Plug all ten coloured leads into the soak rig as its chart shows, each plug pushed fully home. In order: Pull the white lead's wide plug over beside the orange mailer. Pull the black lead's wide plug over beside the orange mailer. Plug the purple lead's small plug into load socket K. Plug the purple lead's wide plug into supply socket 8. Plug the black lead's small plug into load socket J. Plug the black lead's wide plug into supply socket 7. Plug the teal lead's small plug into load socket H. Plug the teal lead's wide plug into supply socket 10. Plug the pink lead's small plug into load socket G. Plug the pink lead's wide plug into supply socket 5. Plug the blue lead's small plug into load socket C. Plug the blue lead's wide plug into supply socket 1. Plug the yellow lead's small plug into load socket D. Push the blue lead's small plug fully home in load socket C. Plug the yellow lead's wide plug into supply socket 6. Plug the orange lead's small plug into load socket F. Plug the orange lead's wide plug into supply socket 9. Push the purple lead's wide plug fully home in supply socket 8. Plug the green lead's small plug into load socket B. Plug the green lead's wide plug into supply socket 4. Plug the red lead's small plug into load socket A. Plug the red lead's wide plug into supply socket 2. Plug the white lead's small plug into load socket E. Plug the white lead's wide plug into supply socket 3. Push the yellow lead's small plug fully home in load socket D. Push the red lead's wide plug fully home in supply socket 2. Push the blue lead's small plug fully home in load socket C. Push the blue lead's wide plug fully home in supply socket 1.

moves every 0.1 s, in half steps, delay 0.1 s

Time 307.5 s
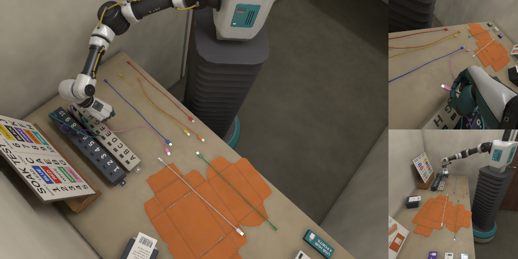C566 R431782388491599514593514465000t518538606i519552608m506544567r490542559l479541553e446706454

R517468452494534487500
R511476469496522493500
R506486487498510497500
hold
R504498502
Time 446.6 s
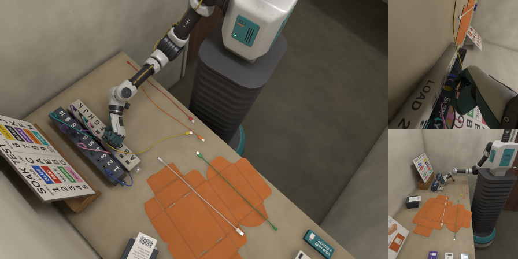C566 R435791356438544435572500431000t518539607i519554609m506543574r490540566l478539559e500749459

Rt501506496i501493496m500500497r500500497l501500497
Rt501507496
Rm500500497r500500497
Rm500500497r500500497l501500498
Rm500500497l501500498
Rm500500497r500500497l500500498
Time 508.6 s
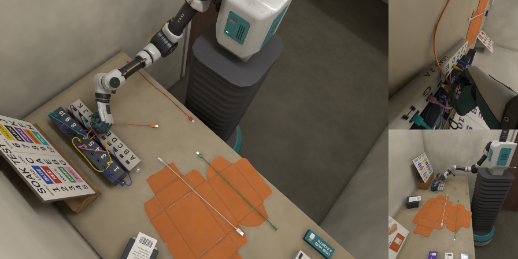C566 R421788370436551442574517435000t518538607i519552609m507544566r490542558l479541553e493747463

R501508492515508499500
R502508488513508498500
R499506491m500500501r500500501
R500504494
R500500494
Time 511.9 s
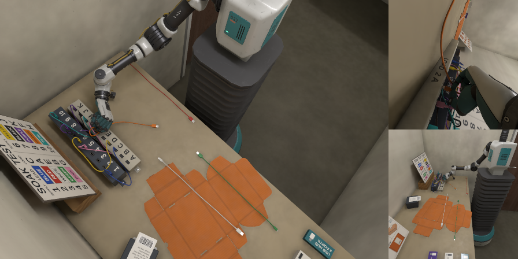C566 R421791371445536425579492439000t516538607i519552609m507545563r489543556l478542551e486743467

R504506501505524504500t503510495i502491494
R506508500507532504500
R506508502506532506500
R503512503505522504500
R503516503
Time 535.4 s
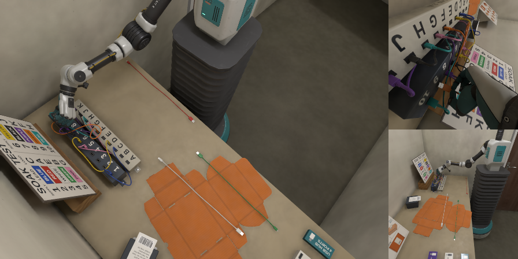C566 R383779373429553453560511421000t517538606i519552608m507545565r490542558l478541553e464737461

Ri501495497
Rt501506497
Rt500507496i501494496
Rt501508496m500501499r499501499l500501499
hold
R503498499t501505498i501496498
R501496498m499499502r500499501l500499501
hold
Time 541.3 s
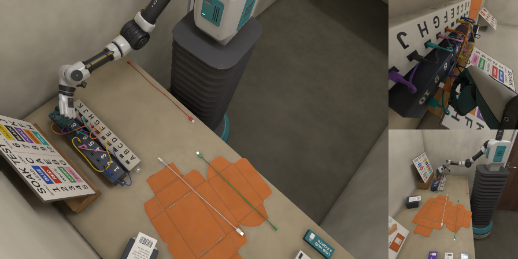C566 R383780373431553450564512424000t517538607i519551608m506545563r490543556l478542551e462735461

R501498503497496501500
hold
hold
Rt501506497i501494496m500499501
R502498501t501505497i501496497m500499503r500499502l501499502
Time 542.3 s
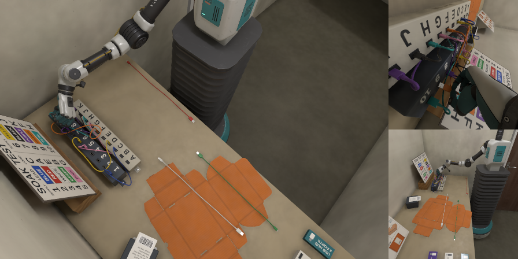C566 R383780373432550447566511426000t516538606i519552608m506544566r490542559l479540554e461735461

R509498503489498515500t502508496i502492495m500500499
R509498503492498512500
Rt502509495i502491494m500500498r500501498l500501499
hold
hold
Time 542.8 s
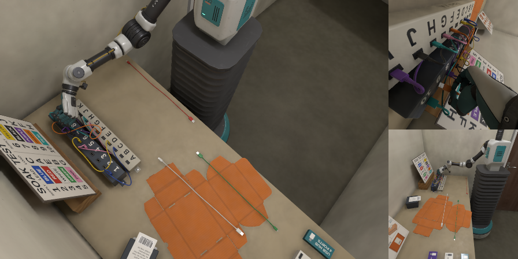C566 R384779373429541443566512426000t516538607i519552608m506544565r490542558l478541553e463738465

R504498501502504501500t502510495m500501498r500500499l500501499
R504498501504508501500
R504498499503516503500
R504498499502520507500
R504498499500516506500
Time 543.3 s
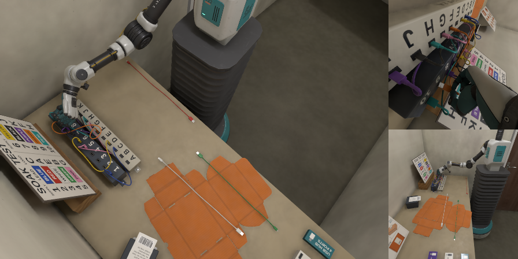C566 R383779373425542448561513422000t517538607i519552608m506545563r490543556l478542552e465739464

hold
hold
hold
R503500499501496498500
R502500501499490497500
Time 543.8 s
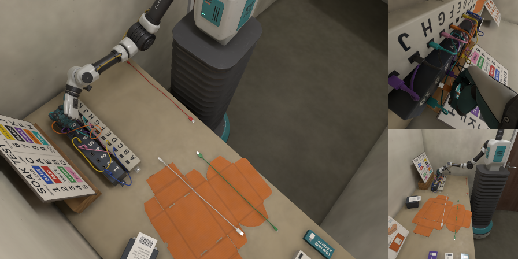C566 R383779374422540452557514419000t517538607i519552608m506545563r490543556l478542551e468741464

hold
R503502503496494501500
R503500503497498501500
R503500503
hold
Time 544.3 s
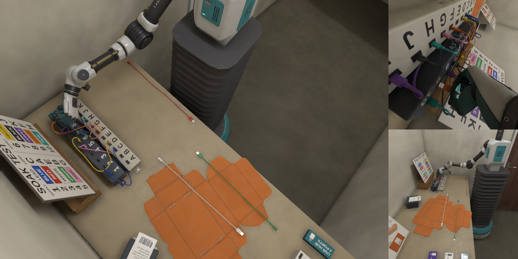C566 R383779374425540448561511422000t516538607i519552608m506545563r490543556l478542551e466740465

hold
R506500502494494504500
R509502505487490506500
R509502511485490501500
R508502513487492496500
R508504515489494490500
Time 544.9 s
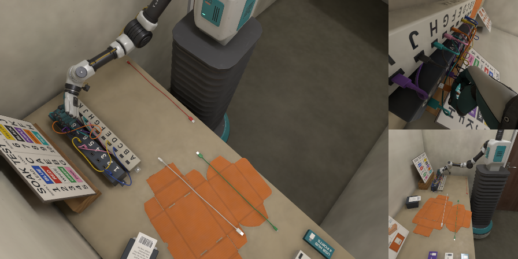C566 R384779374426535442564508423000t516538607i519552608m506545563r490543556l478542551e464740468

R508504515489494488500
R506504515490494486500
R503504511491494489500
hold
hold
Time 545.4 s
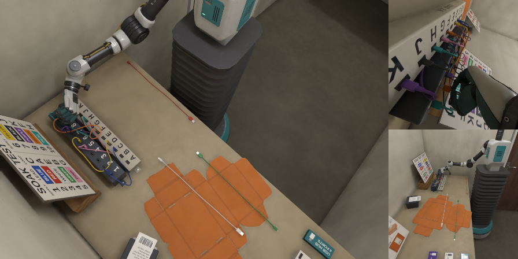C566 R385780376432536436567495426000t516538607i519552608m506545563r490543556l478542551e461738471

hold
hold
R505506504t503512493i502489492l501500499
R504512506i502488492
R504518506t503513493
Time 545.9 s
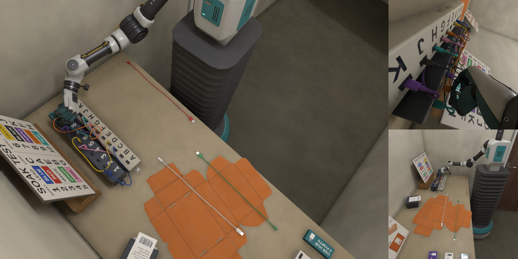C566 R385780376433536435568494427000t516539607i519552608m506545563r490543556l478542551e460737471

R502524507501500498500i502488492r500501499
R502528507
R503530509
R504526508
R504528508
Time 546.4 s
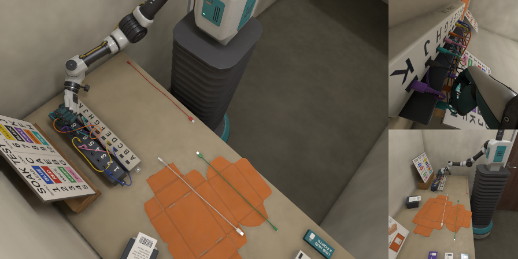C566 R384782377433535434568493427000t516539607i519552609m506545563r490543556l478542551e459736470

hold
hold
hold
R504522506503500499500
R504514506500500500500
R504506506
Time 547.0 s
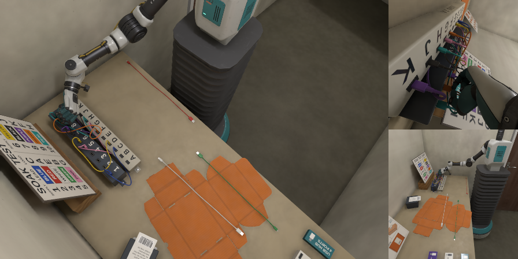C566 R384782377433535434568493427000t516539607i519553609m506545563r490543556l478542551e458736470

R503498503
R503496503502500501500t503508495i502491494m500500502r500499502l500499501
Rt502502497i500500497m500498506r500498505l501498505
R505494504t502497499i500505499m500497508r500496507l501498508
R509490505t501496500i499506499m500499508r500498508l501498507
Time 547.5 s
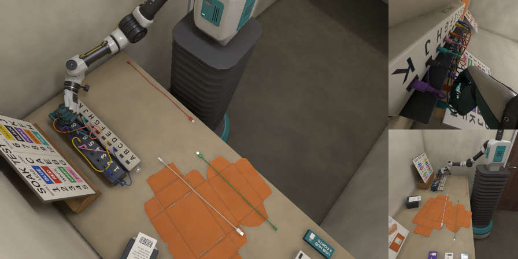C566 R384782377433535434568493427000t516539607i519553609m506545565r490542558l478541552e459737471

R512486508t501495501i499506500r500499505
R515480511t500497500i499503500m500501504r500501503l500500502
R520478515t500499500i500500501l500500501
R522476518i500499500r500500501
R517482512
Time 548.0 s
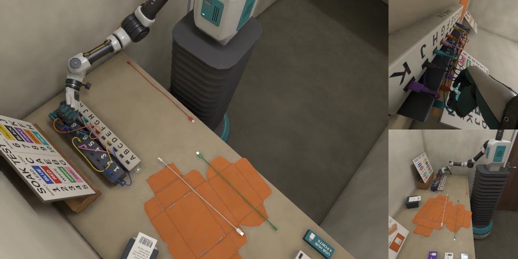C566 R386780379433535434568494427002t518535606i518560608m506543574r490540566l479539559e462740476

hold
hold
hold
hold
R517496493504502499500
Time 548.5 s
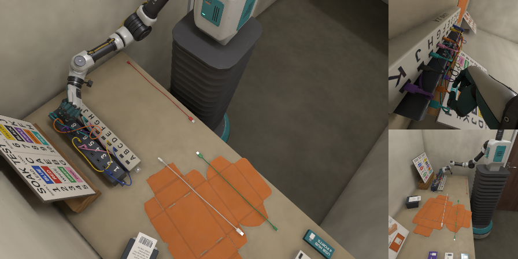C566 R388778380433535434568494427001t517535606i518559608m506543574r490540566l479539560e463742478

R532496487509506499500
R539496477511510497500
R535494472511512497500
R527494469511512497500
R521496469509510497500
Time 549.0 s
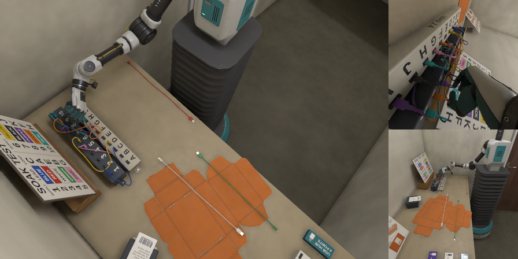C566 R394778377431540440564497424001t517535606i518559608m506543574r490540566l479539560e470745476

R513496479507506498500
hold
hold
hold
R495502496
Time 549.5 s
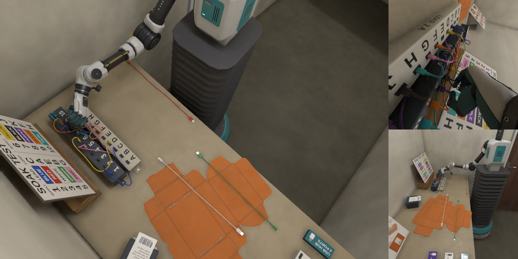C566 R396778373429544445561500421001t517535606i518559608m506543574r490540566l479539560e474746471

R489508490
R484512484
R484510486
R487508487
R490504492
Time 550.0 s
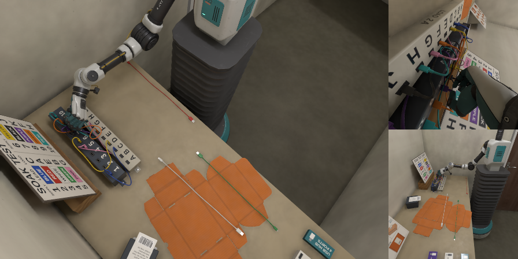C566 R393780371429544445561500421001t517535606i518559608m506543574r490540566l479539560e471744467

R496502494
hold
R502498501
hold
hold
hold
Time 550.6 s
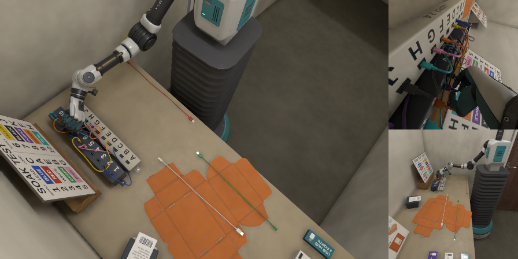C566 R391782370429544445561500421001t517535606i518559608m506543574r490540566l479539560e469742465

R503496499t500504500i501495500
hold
hold
R502498501t500502500i500495500
Rt500499499i500498499
Rt501505496i501493496m500500498r500500498l500500498
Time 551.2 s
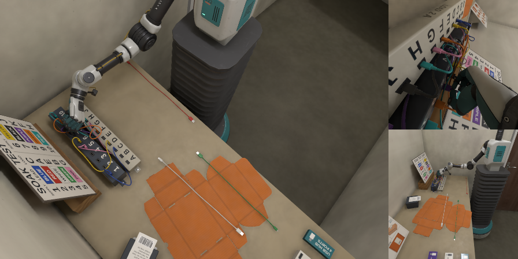C566 R391782369429544445561500421000t517538607i519554608m506544574r490540566l479539560e469742465

Rt501510494i502489493m500500497r500500497
Rt502512494i503488493m500500497l501500497
Ri502489494m500500497r500500497
Rm500500497r500500497l501501497
R503502503m500500497
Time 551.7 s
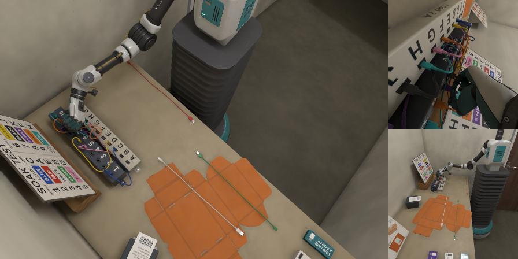C566 R391782369429544445561500421000t517538606i519552607m507544571r490540563l479539557e469742465

R503508503m500500497r500500497l500500498
R503514505m500500497l500500498
R504518506m500500497r500501497l500500498
R504520508503500499500
R504524508m500500497r500501498l500501498
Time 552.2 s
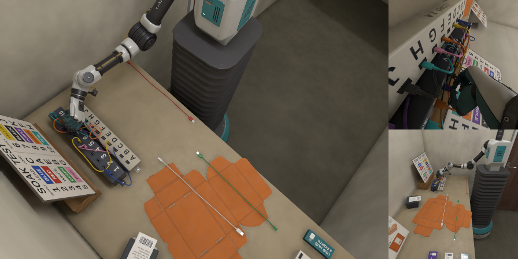C566 R391782370428543445561500421000t517539606i519552608m507544566r490540559l479540553e469742465

R504526508
R504528508
Rm500501499r499501499l500501499
hold
hold
R504520506503500499500t502511494r500502499
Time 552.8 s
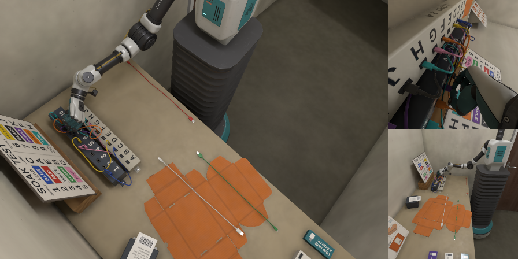C566 R391782370428543445561499421000t517539606i519553608m507545563r490542556l478542551e469741465

R505512504500500500500
R504504501
R504496499
R504490499
R503486499
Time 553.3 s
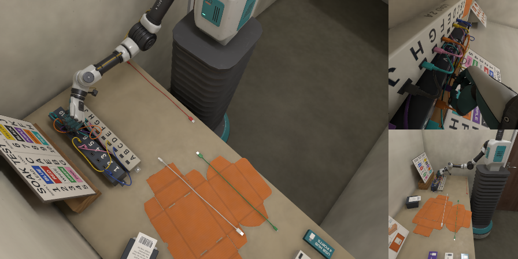C566 R391782370428543445561499420000t517539606i519553608m507545563r490543556l478542551e469742465

hold
hold
hold
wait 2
R504498501
R505506504t502512493i503488493
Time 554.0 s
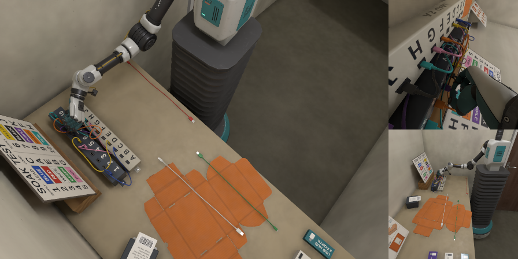C566 R391782370428543445561499421000t518539606i519552608m507545563r490543556l478542551e470742466

R504510506
R504512506
R503508503
R504502501
R504498501
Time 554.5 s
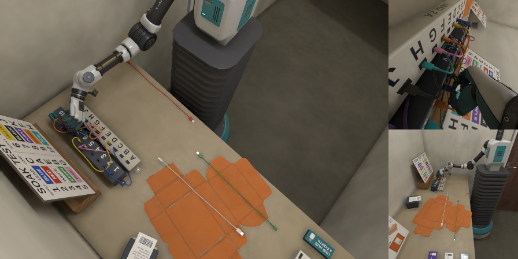C566 R391782370428542445561499421000t517539606i519552608m507545563r490543556l478542551e469742465

R504496501503500499500t502512493
Rt502509495i502493495m500500502r500499502l500499501
R504494501t500502498i500500498m500499507r500497506l501498505
R506492502t500497500i499506500r500498507
R507492504i498506499m500498508r500499505l501499507
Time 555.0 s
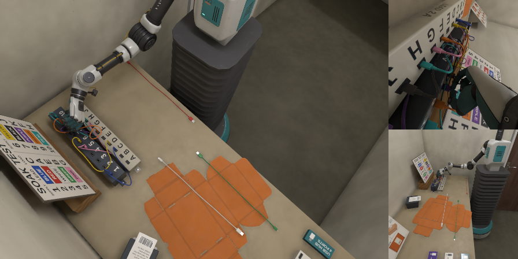C566 R391781369428543445561499420000t518539606i521553609m507544565r490542558l478541552e469742465

R511486506t500496500i499506500m499500506r500500502
R516484509t500498500i499502500m500500502r500500502
R521476513m500501502r500500502
R524470516t500499500i500501500r500500502
R529456520i500501500r500500502
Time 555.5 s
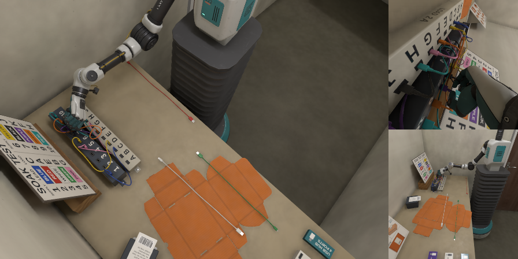C566 R393779371428543445561500421001t518535606i518559608m507543573r490541564l479539559e472744468

R535444522t500499500
R542432533r500499501
R551432544
R556440553
R557450551
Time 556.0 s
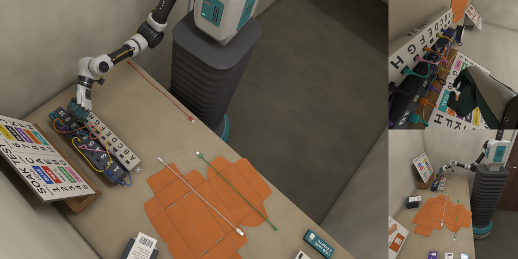C566 R402767378428543445561500421003t517534606i518560608m507544574r490540566l479540559e478749477

R552460547
R542466537
R528478522
hold
hold
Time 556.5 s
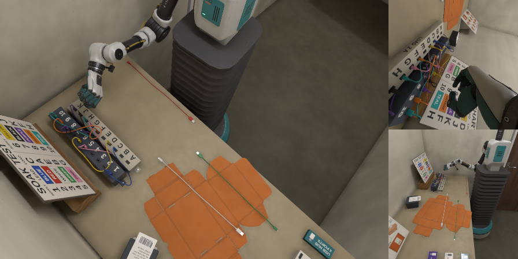C566 R412758388428543445561500420003t517534606i518560608m507544574r490540566l479540559e484753488

hold
hold
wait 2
R501498498
hold
hold
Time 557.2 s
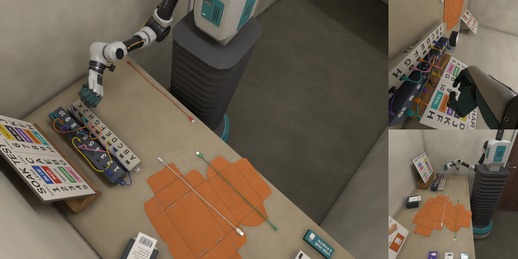C566 R412758388428543445561500421003t517534606i518560608m507544574r490540566l479540559e484753489

hold
hold
B500502500
B499506500
B498511500
B496516501
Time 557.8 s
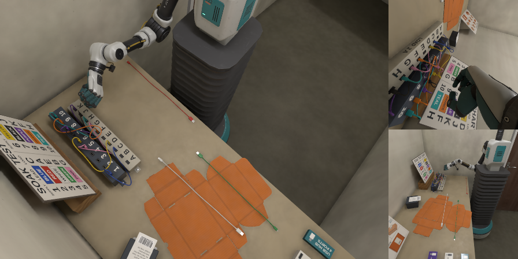C566 R412759388428543445561499421003t517534606i518560608m507544574r490540566l479540559e485753488

B495520501
B495525501
B494529501
B493533501
B492537501
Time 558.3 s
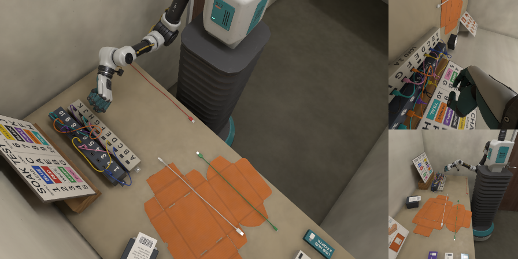C566 R423758382429543445561500421003t517534606i518560608m507544574r490540566l479540559e495753483

B492541501
B491545502
B490547502
B489551502
B489554502
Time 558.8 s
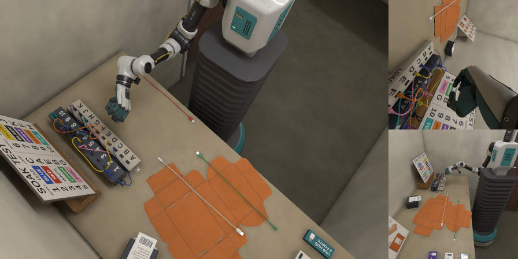C566 R444758372429543444561500421003t517534606i518560608m507544574r490540566l479540559e515753473

B488557502
B488559502
B487562502
B487564502
B486564502
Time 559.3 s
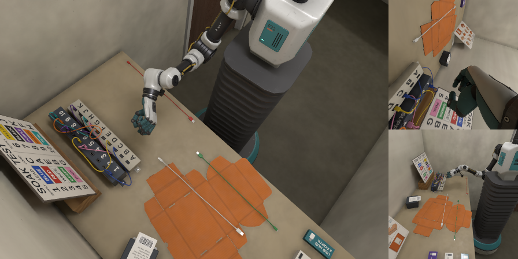C566 R471758359429543444562500421003t517534606i518560608m507544574r490540566l479540559e542753460

B486565502
B486567502
B486568502
B486567503
B486567503
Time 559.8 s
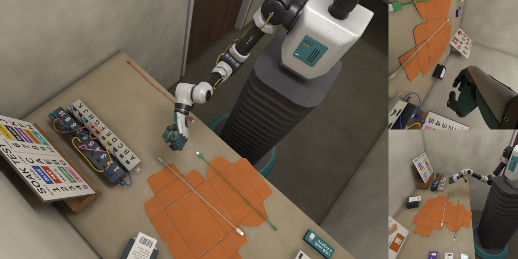C566 R503758344430543443562500422003t517534606i518560608m507544574r490540566l479540559e573753446

B486566502
B486566502
B486566502
B486564502
B487562502
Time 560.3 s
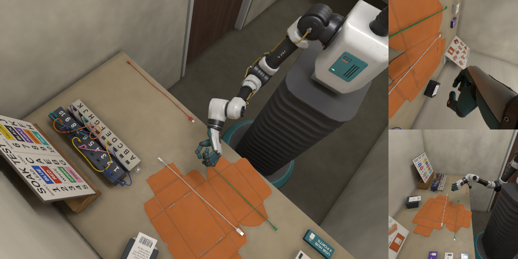C566 R536758328430543443563500422003t517534606i518560608m507544574r490540566l479540559e605753431

B487560503
B488557502
B488555502
B490552502
B490550502
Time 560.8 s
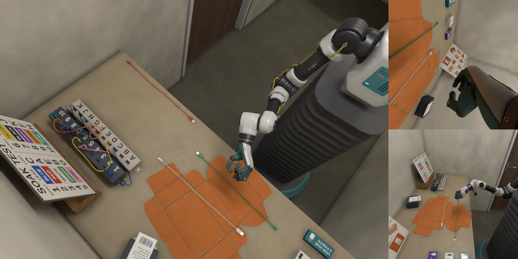C566 R565758315430543442564500423003t517534606i518560608m507544574r490540566l479540559e633753419

B490546501
B491542501
B492539501
B493535502
B494530501
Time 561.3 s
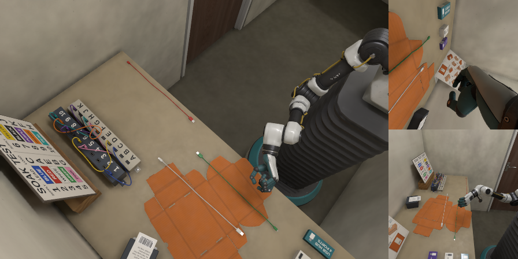C566 R587758305431543442564500423003t517534606i518560608m507544574r490540566l479540559e654753409

B495526501
B495521501
B496517501
B497513500
B499508500
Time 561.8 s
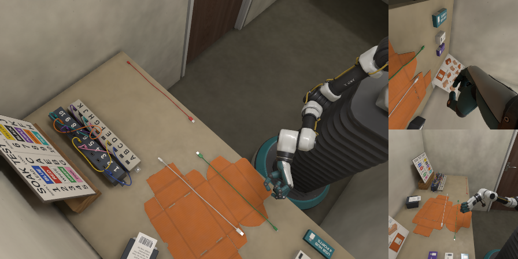C566 R600758300431543442564500424003t517534606i518560608m507544574r490540566l479540559e666753404

hold
hold
hold
hold
hold
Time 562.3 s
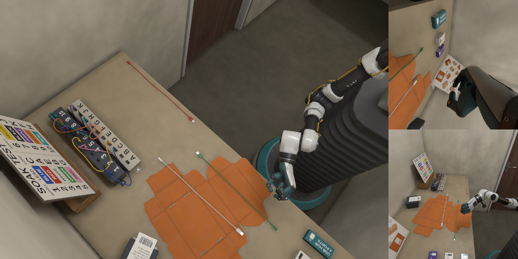C566 R601759299431543442564500424003t517534606i518560608m507544574r490540566l479540559e668753403

hold
R500508496501508487500
R495522492502514473500
R494532487503520465500
R497532486504520463500
